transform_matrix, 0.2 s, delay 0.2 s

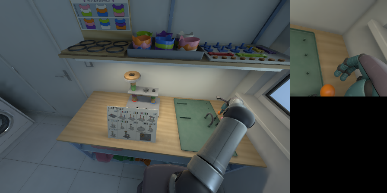R 656 -479 157, 0 1 -100, 78 -63 0, 50, tips 15 15 124, 24 79 125, 6 79 125, -10 40 66, -21 39 60. Base. Camera 25 160 864, 72 8 -69, 11 -99 0
matrix: 0.627 0.779 0.001 0.656 0.779 -0.627 0.005 -0.479 0.005 -0.003 -1.000 0.157; gripper: 0.050; thumb: 0.015 0.015 0.124; index: 0.024 0.079 0.125; middle: 0.006 0.079 0.125; ring: -0.010 0.040 0.066; little: -0.021 0.039 0.060
base: 0.000 0.000 0.000

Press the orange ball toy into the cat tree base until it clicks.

matrix: 0.627 0.779 0.001 0.656 0.779 -0.627 0.005 -0.478 0.005 -0.002 -1.000 0.125; thumb: 0.015 0.015 0.125
